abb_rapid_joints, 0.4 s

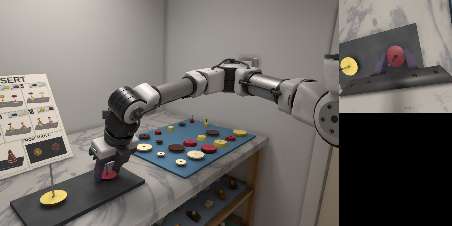R joints 25 96 -95 116 -113 82 91, 707 242 30, 43 3 -90, 6 -100 0, 44. Torso joints 622. Base. Camera 174 530 352, 70 -67 -25, -69 -72 2
MoveAbsJ [25.3,95.6,-95.2,116.2,-112.9,82.3,90.7], vmax, fine, tool0;
g_MoveTo 44.4;
Set_torso [622.4];
Set_base [0.0,0.0,0.0];

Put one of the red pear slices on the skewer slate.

g_MoveTo 67.4;
